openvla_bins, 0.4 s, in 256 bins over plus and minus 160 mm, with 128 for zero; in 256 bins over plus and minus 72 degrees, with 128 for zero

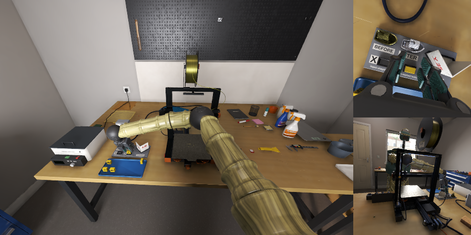R -338 217 887, 2 58 82, 100 2 -4, 39. Base. Camera 696, 0 -86 -52

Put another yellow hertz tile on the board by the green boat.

152 124 99 128 127 128 89 128 128 128
